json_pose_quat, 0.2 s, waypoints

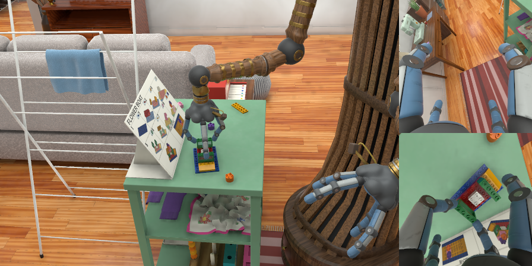R 605 -245 841, 0 1 -100, 92 -38 0, 59, tips 0 -39 178, 116 0 177, 0 39 178, -115 0 177. L 589 492 1042, 71 -27 -65, -29 -95 8, 195, tips 0 110 179, 110 0 179, 0 -110 179, -110 0 179. Base. Camera 1195 1073 1869, -33 -75 -57, -90 44 -7
{"right": {"position": [0.605, -0.245, 0.841], "rotation": [0.003, -0.832, -0.555, -0.003], "gripper": 0.059, "thumb": [0.000, -0.039, 0.178], "index": [0.116, 0.000, 0.177], "middle": [0.000, 0.039, 0.178], "ring": [-0.115, 0.000, 0.177]}, "left": {"position": [0.589, 0.492, 1.042], "rotation": [0.095, 0.901, -0.117, 0.406], "gripper": 0.195, "thumb": [0.000, 0.110, 0.179], "index": [0.110, 0.000, 0.179], "middle": [0.000, -0.110, 0.179], "ring": [-0.110, 0.000, 0.179]}, "base": [0.000, 0.000, 0.000]}

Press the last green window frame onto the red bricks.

{"right": {"position": [0.605, -0.245, 0.840], "rotation": [0.002, -0.832, -0.555, -0.004], "gripper": 0.044, "thumb": [0.000, -0.032, 0.176], "middle": [0.000, 0.029, 0.175]}, "left": {"position": [0.589, 0.491, 1.042]}}
